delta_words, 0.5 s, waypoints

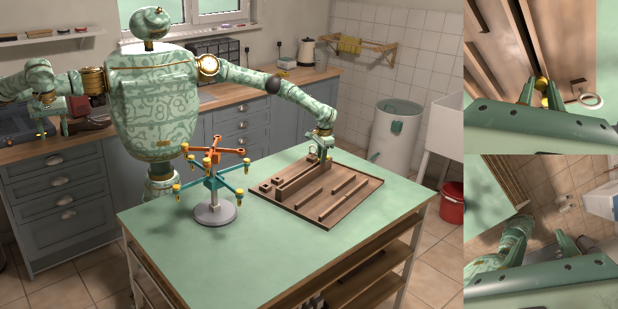R -600 535 1174, -1 100 1, -93 0 -38, 60. L 391 819 1511, 1 100 0, -27 0 96, 25. Base. Camera 904, 0 47 88, 100 1 0

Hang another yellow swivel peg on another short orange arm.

R right 0 L left 7 up 79 near 4 tipaway 0 close 25 B500500500
